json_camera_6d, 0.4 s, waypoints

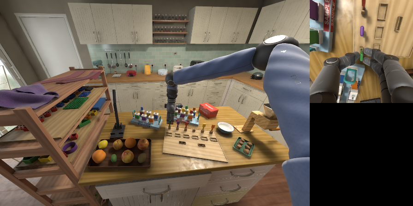R 124 146 843, 1 88 47, -17 46 -87, 9, tips 0 -16 177, 15 16 178, -15 15 178. Base. Head -5 30. Camera 641, 0 -87 -50
{"arm": {"position": [0.124, 0.146, 0.843], "rotation": [0.985, 0.070, -0.156, -0.171, 0.460, -0.871], "gripper": 0.009, "thumb": [0.000, -0.016, 0.177], "index": [0.015, 0.016, 0.178], "middle": [-0.015, 0.015, 0.178]}, "base": [0.000, 0.000, 0.000], "head": [-0.090, 0.515]}

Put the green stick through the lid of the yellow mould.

{"arm": {"position": [0.125, 0.143, 0.841], "rotation": [0.985, 0.070, -0.156, -0.171, 0.461, -0.871], "gripper": 0.000, "thumb": [0.000, -0.007, 0.174], "index": [0.015, 0.009, 0.176], "middle": [-0.015, 0.008, 0.176]}, "base": [0.000, 0.000, 0.000], "head": [-0.088, 0.515]}
